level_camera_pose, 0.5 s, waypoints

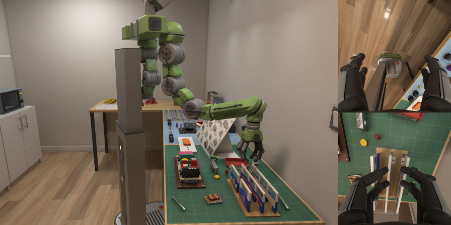R 381 462 983, -1 100 0, 99 1 17, 26, tips 18 -21 146, 18 21 147, -18 21 146, -18 -20 147. L -302 401 1901, 0 100 0, 91 0 42, 126, tips 18 74 147, 18 -74 147, -18 -74 147, -18 74 147. Base. Camera 1407, 0 24 97, 100 0 0
R595615496499600500599501517026t500500500i500500500m500500500r500500500 L425600725500600500591500542126t500500500i500500500m500500500r500500500 B500500500

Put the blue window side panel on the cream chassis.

R604619495499600500600501503026
